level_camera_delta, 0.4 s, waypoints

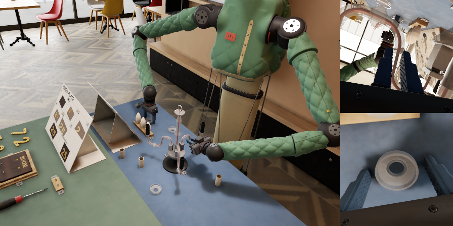R -85 1012 1440, 0 100 0, -70 0 72, 78. L 156 892 1089, -50 34 80, -80 19 -57, 12. Base. Camera 1028, 3 55 83, 100 -5 0

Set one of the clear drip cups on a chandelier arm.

R500499501 L500507500500500500488 B500500500
